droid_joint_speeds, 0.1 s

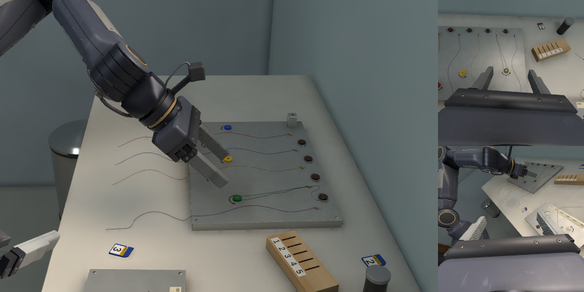R joints -6 16 -14 104 52 72 86, 437 -92 1013, 7 91 -42, 91 -23 -34, 110. L joints 42 45 65 104 73 -58 76, 605 246 893, 69 14 -71, 20 -98 0, 75. Torso joints 405. Camera 768 -531 1397, -18 84 -51, 97 22 3

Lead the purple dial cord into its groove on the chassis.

[0.00, -0.01, 0.00, -0.01, 0.00, 0.01, 0.02, 0.00, 0.15, -0.37, 0.25, 0.71, 0.12, -0.07, 0.37, 0.32, -0.005]
